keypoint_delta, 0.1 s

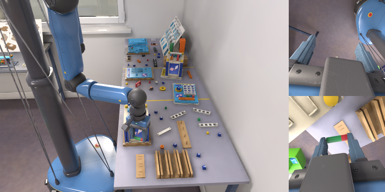R -26 723 650, 1 100 -1, 93 -1 -37, 48. L -501 653 1473, 0 100 0, 30 0 -95, 94. Base. Camera 846, 0 60 80, 100 0 0

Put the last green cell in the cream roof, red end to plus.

R495451532520500514477501490 L500500500 B500500500
